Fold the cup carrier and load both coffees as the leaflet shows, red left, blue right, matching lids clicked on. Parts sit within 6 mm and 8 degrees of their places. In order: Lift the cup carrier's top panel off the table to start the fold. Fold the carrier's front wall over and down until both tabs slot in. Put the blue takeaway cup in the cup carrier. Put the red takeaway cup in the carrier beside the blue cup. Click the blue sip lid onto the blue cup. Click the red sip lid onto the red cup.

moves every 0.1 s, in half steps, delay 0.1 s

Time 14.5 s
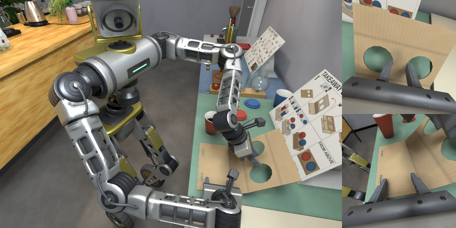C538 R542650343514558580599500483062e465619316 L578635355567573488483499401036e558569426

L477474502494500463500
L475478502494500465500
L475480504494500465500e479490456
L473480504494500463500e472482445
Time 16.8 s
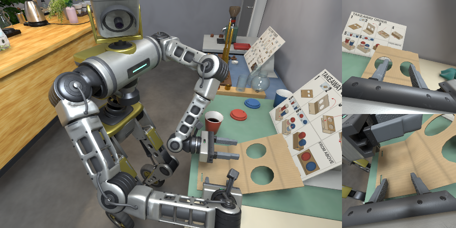C538 R542650343514558580599500483062e465619316 L559625359599499483483500401055e536567396

L507498497503500509497e518494513
L514494498503500519492e535484532
L531490499506500535500
L539484498510500550493
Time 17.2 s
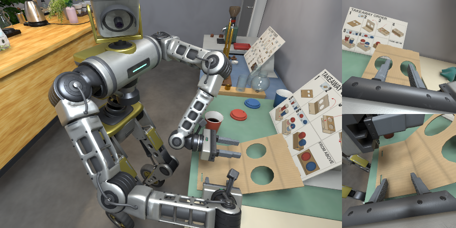C538 R542650343514558580599500483062e465619316 L561624358598509484483500401047e540566399

L543478499511500560500
L545476499512500567493
L545476499514502565500
L541476496515508559494
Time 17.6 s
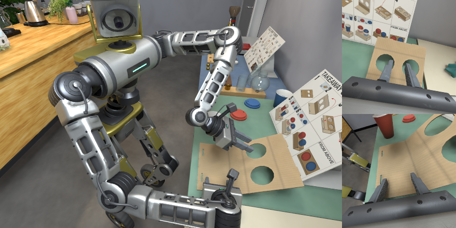C538 R542650343514558580599500483062e465619316 L570619358584552486483501401033e551551415

L541480496515522543500
L543484497518536527495
L545492497520548511500
L547498497522558501495
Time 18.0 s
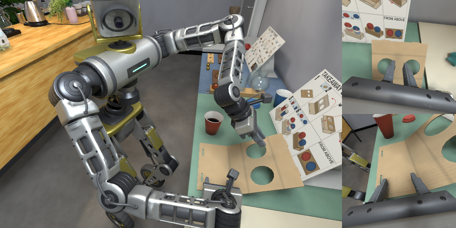C538 R542650343514558580599500483062e465619316 L579614358563575481464506407022e557545432

L545500499523564496500e508492550
L545500499521566493495e505490545
L545500499519568493500
L545500499521568493497
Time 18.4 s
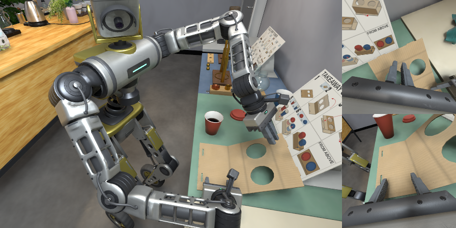C538 R542650343514558580599500483062e465619316 L588614358553578465427521435012e559543442

L542500501521566493500
L540500500519564495493
L538502500519562495500
L540504500519560495500
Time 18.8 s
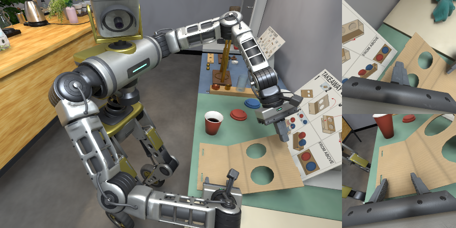C538 R542650343514558580599500483062e465619316 L597613358536581455407530480000e560545449

L543514499516550499500
L547524497514538504500
L541538496509522509500
L531550495504510513500
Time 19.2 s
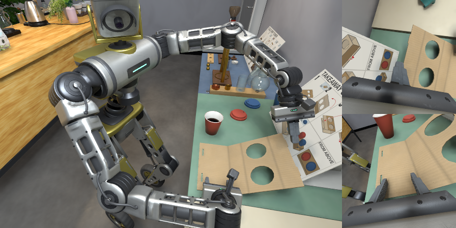C538 R542650343514558580599500483062e465619316 L606616358520586454405529514000e562554447

L517552497502502512500
L500544498503500509500
L484518499501500504500
L471488503500500502500
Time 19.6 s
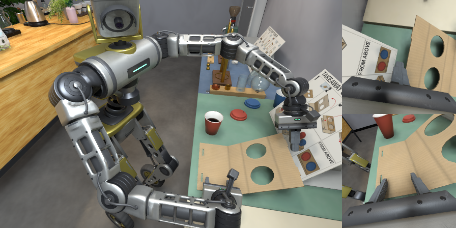C538 R542650343514558580599500483062e465619316 L608626358512589455404522516000e562562441

L460464508
L452454509
L442454509
L434456510e493452531
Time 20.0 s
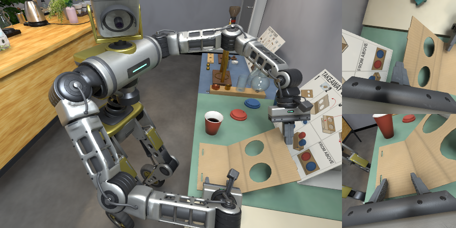C538 R542650343514558580599500483062e465619316 L600617359513588454404522516000e563556447

L425460510503502507500e491454529
L419468511504502511500
L413478512505500517500
L409486514507500521500
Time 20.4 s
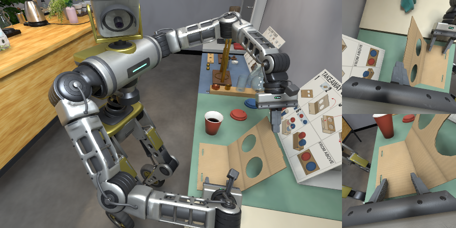C538 R542650343514558580599500483062e465619316 L584606362510589455403519516000e561546454

L411488514506502523500
L408496516504502523500
L408506516505502519500
L410514516504500513500e492484511
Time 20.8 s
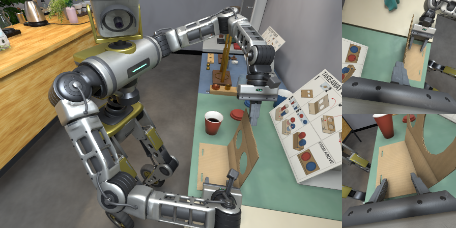C538 R542650343514558580599500483062e465619316 L565601365497590457401505516000e560543459

L415524515503500507500
L419526511502500502510
L431542513
L443558517500502502535
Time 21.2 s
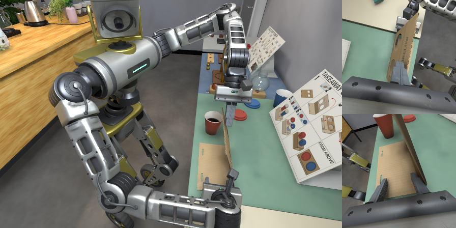C538 R542650343513558580599500484062e465619316 L547606368494591458401501516010e558540461

L456570523
L466574525502500502523
L474574522e508518491
L478570521502502500508e508520489
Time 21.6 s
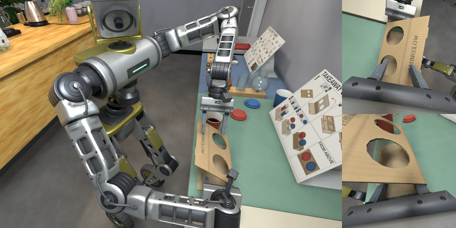C538 R542650343514558580599500483062e464619316 L538620373493590458401500516058e559542460

L485566518e508524487
L490562515
L491552507500500500500
L489542502
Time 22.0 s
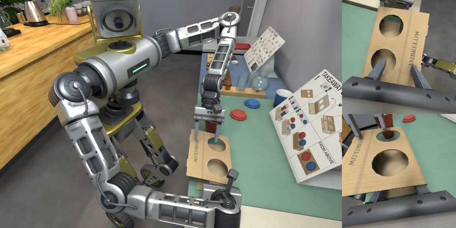C538 R542650343514558580599500483062e464619316 L534633377493591458401500517066e561547458

L491536494e509542493
L494534489e508546489
L498534486e506534485
L501536484500500500491e504524476
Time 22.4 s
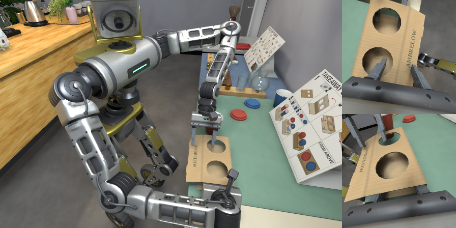C538 R542650343514558580599500483062e464619316 L532640376493591458401500517066e563555456

L504534486e503524482
L510524489500498498481e502516488
L511512492
L515500494500500498489
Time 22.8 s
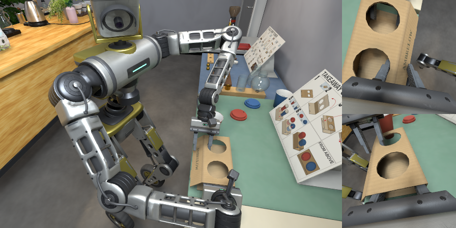C538 R542650343514557581599500484062e465619316 L531645374492591459401499517045e563559453

L517494495
L513488494498500498490
L513486494
L513486494498500498490
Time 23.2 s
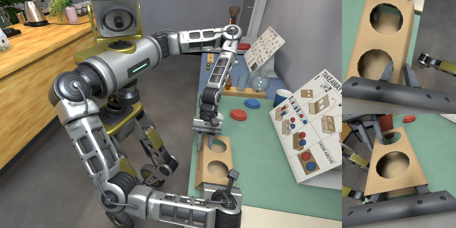C538 R542650343514558580599500484062e465619316 L533644374492591459401499517029e563558453

L511490496498500498490
L507494495498500498490
L505496497
L503498496500500498500
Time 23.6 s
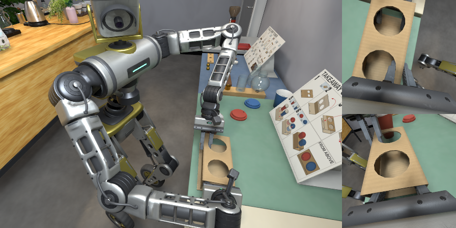C538 R542650343514558580599500483062e465619316 L534642373492591458401499517018e563557454

hold
L503500496500500498493
L503500496498500498504
hold
hold
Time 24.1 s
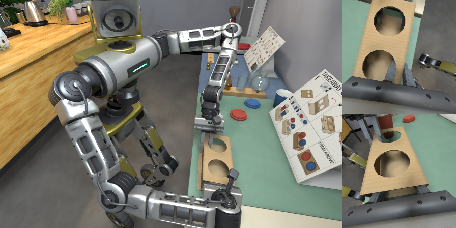C538 R542650343514558580599500483062e465619316 L535642373492591459401499517018e563557454

L500504498
L500506498
L498510498500500500500
L500512498
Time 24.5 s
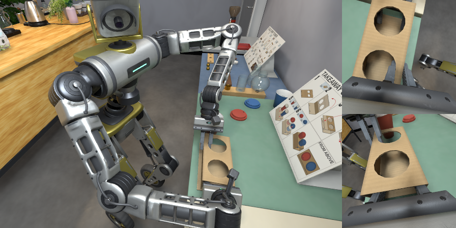C538 R542650343514558580599500483062e465619316 L534642373493591458401500517018e563557454

L502512498
L505510497
L507508497
L509506497
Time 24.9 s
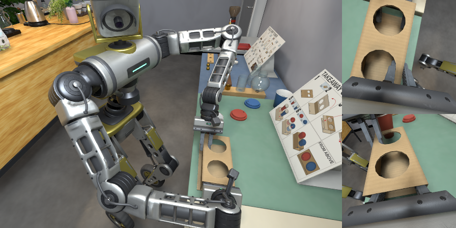C538 R542650343514558580599500483062e465619316 L534643373493591458401500517018e563558454

L511506496
L511506496
L511506496
L509506497
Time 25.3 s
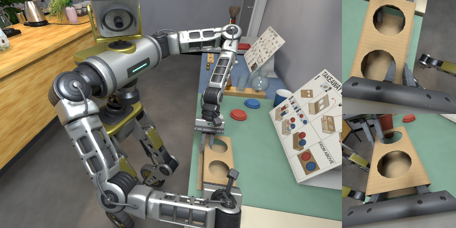C538 R542650343514558580599500483062e465619316 L535644373492591458401499517018e563558454

L511504496
L513506496
L507510497
L502514498
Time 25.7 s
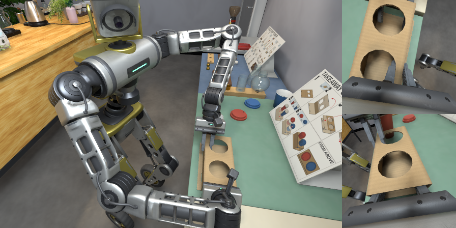C538 R542650343514558580599500483062e465619316 L536644373492591459402499517018e563558454

L500514498
hold
hold
R496514497496500501496 L500504498500498500518
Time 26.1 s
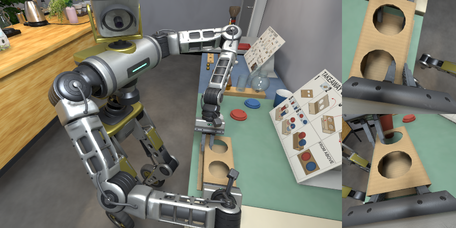C538 R542650343514558580599500483062e465619316 L536644373493591458401500517018e563558454

R494502497 L500498498
R495496493494500501500 L500490502
R496494487494500501500 L503478509e498478514
R496488473492500501500 L507464519e494468523
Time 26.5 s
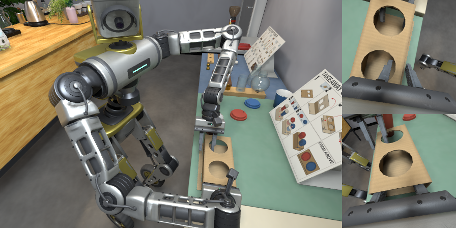C538 R541649342513560579599500483058e464619315 L535643373493591458401500516036e563558454

R494484461489500502500 L514452529500496500500
R491478454489502502500 L532448540496488497500
R487474455492504501500 L553450549494480497500
R477460464496512499500 L572456556493474495500e475506605
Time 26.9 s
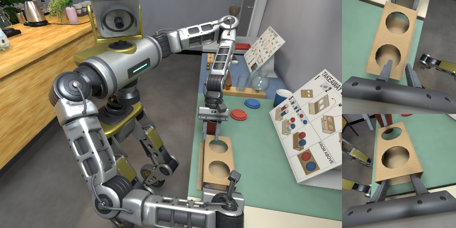C538 R540645334513566574598500482058e463616312 L541632380497590456401501510036e561552464

R470446475500520498500 L585460562493468495540e468518610
R460436483504530499500 L591462565493466495540e462516601
R456428487507534497500 L591462565491466494540e456510588
R453426488509536497500 L591464565491466494500
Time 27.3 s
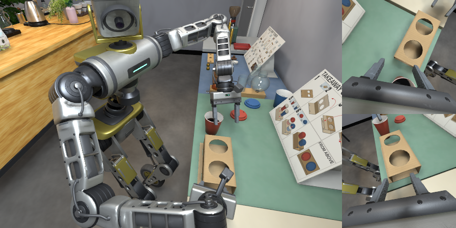C538 R532633329527565571594499465058e452616306 L559623394511587452401505487090e555553487

R455424491509536497500 L593464565493464495500
R459432491509532497500e436500494 L593462565493464495500
R465442492507526497500e448500498 L593462565491466492500
R475460494504520499500 L593470567491466492500
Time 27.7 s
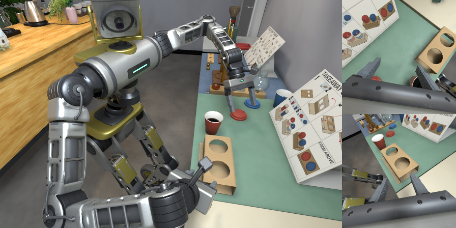C538 R523617326546560565582500443058e436617303 L579615408527583451408506461096e545557502

R484476497504512499500 L592478569493466495500
R494490499 L594490570493466495500
L594502570491464492500
R500500500 L596510570491464492500
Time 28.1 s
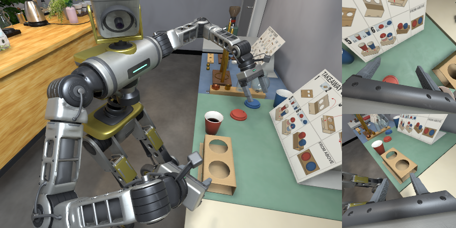C538 R520613326551559563577500436058e430616303 L599611423542579455421507439096e539561509

L596512572491466492500
L594516572491466494500
L594516574491464494500
L594516572493464493500
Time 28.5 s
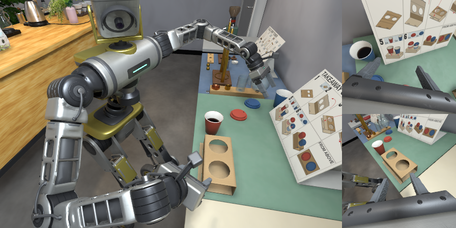C538 R520613326551559563577500437058e430616303 L620614439556573462440505420096e538563510

L594516572493466493500
L590514571491468494500
L583512566491468494500
L563510549495476495500e524494474
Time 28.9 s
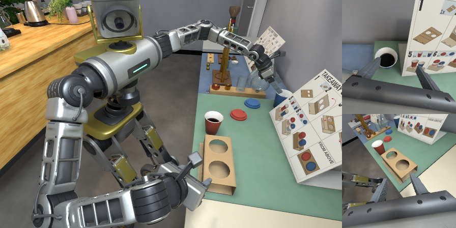C538 R520613326551559563577500437058e430616303 L640617454567569474462501407096e542563506

L540506529497486495500e517492480
L518500513498492498500
L505500505
hold
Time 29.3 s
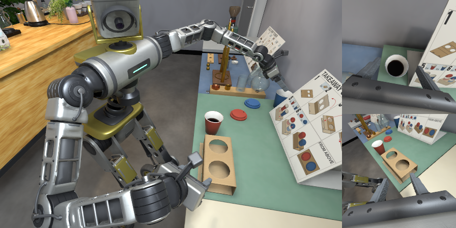C538 R520613326551559563577500437058e430617303 L647618460571567479472500404096e545562502

hold
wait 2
L498500498
hold
hold
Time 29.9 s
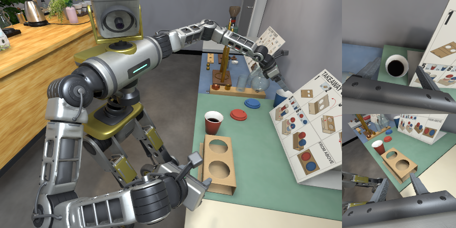C538 R520613326551559563577500437058e430616303 L647618460571567479472500404096e545562502

hold
L504506501
L508516499
L513530496
L519540495
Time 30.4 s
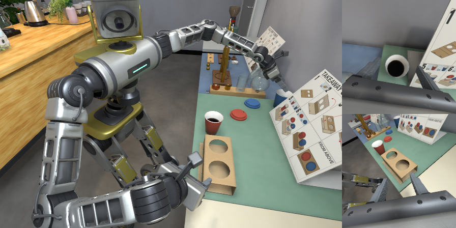C538 R520613326551559563577500437058e430616303 L648620460571567479472500404096e546562501

L521546495
L521544495
L517532497
L511522498
